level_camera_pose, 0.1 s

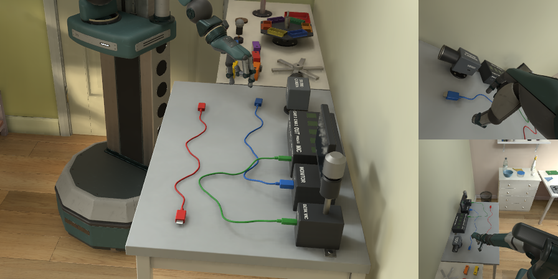R 117 707 1438, 19 97 -15, 70 -24 -68, 39, tips 15 6 124, 15 76 125, 6 43 74. Base. Camera 796, 2 53 85, 100 -3 0
R529677609519597485570476432039t500500500i500500500m500500500 B500500500

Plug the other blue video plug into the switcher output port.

R534680612506598481584484449027t500511500i500495500
